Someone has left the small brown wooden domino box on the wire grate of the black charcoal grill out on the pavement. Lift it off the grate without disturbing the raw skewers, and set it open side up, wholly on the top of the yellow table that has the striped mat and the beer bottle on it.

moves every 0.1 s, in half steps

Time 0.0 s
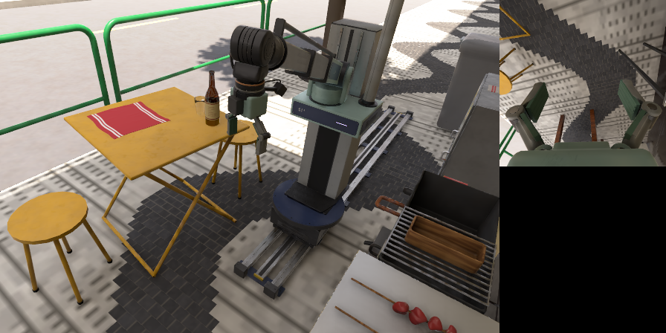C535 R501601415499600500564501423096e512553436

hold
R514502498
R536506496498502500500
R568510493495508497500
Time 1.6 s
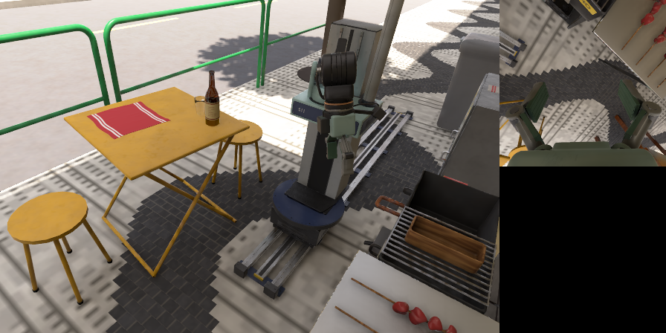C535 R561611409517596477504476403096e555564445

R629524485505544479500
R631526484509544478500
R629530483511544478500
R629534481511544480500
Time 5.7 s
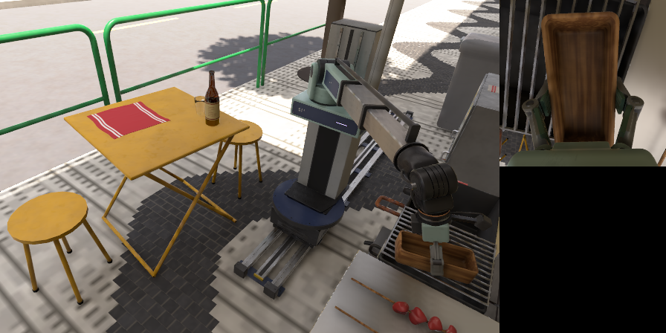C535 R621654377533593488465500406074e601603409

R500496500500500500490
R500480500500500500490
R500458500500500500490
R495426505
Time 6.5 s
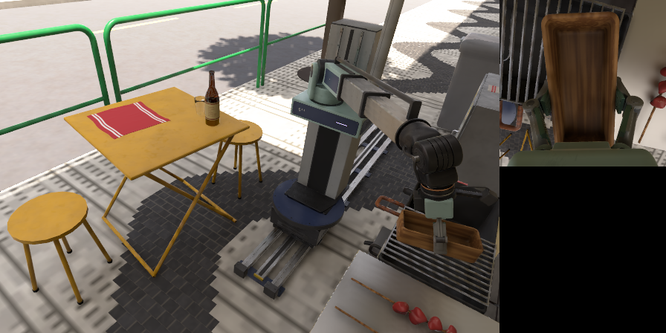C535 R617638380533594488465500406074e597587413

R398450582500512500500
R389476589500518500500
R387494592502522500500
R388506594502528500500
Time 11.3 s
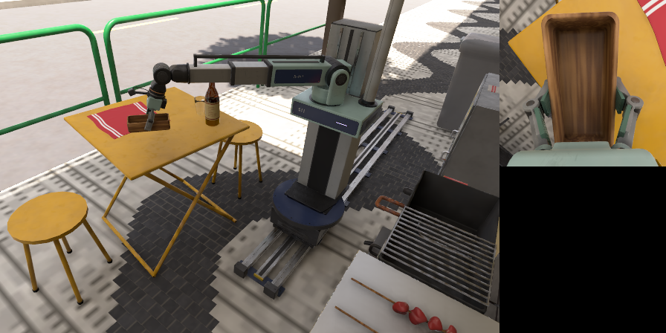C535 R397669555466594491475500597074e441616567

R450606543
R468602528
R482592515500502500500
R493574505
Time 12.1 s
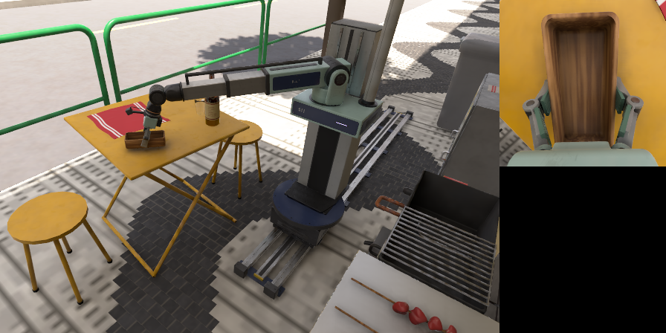C535 R390693561466594492478500597074e434637571

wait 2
R500500498
R500504498
R500508500
R500512500
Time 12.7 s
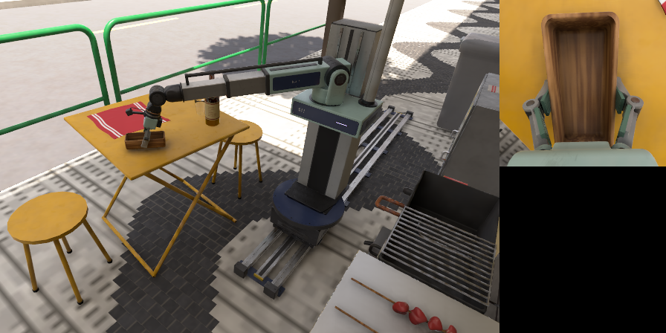C535 R390693561466594492477500597074e434638571

R500512500
R500514500
R500512500
R500514500
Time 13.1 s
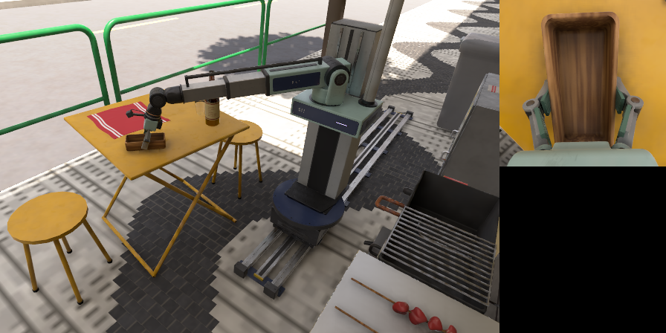C535 R390695561466594492477500597074e434639571

R502514500500500500500
R500500500
hold
hold
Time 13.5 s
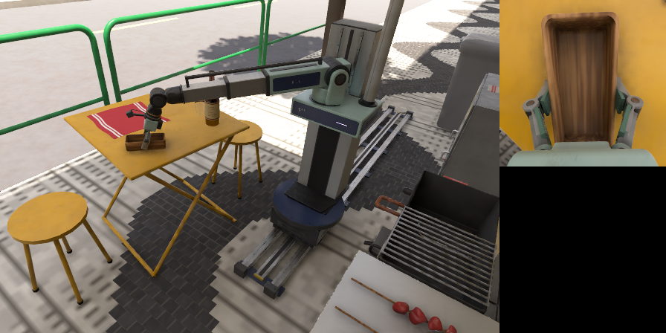C535 R390695561465593492477500597074e434639571

hold
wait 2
R500500500500500500522
hold
hold
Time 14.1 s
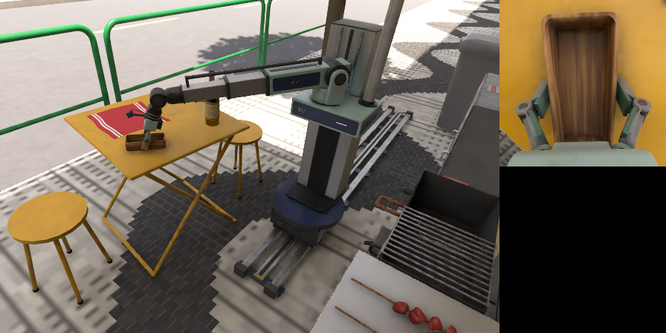C535 R390695561465593492477500597094e434639571

hold
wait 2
R502494500
R504476501
R511454502
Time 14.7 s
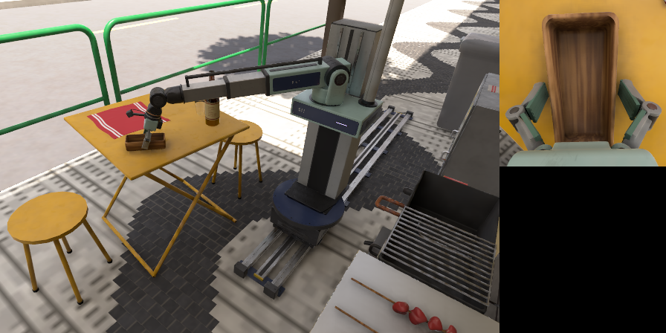C535 R390695561465593492477500597096e434639571

R517428503
R525410506
R540398510
R553396512
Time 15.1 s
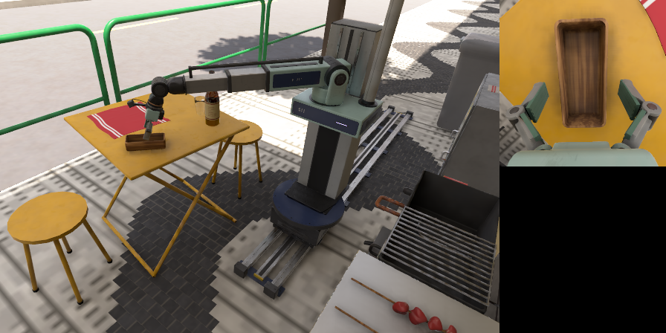C535 R394682561465593492477500597096e438627572

R561406514
R561422514
R555440511
R542456509
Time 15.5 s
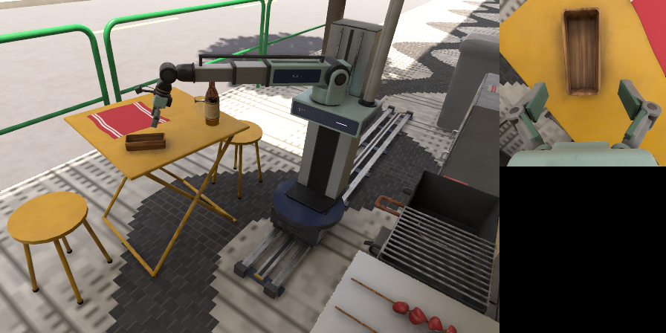C535 R403668564465593492477500597096e447616574

R527474506
hold
hold
hold
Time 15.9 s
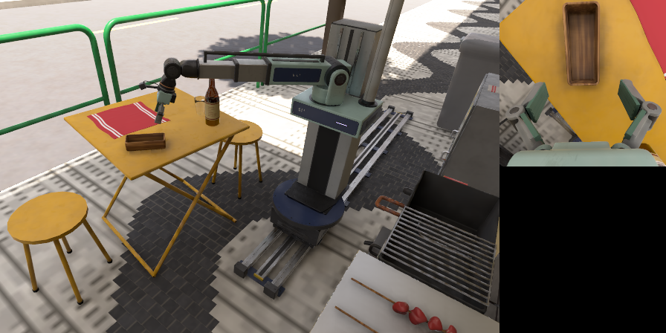C535 R407665564465593492477500597096e451613575

hold
hold
hold
hold
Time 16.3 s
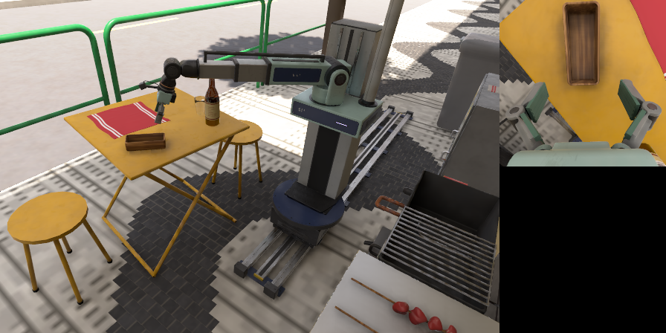C535 R407665564465593492477500597096e451613575

hold
hold
hold
hold
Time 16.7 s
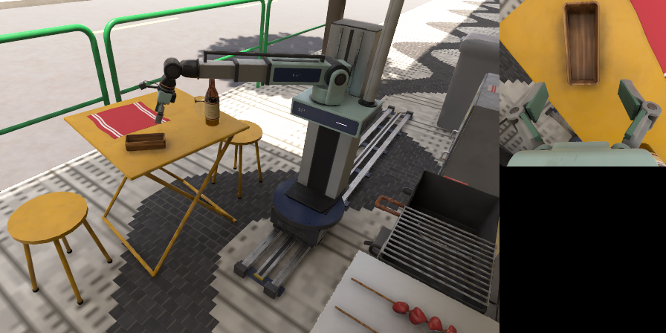C535 R407665564465593492477500597096e451613575

done
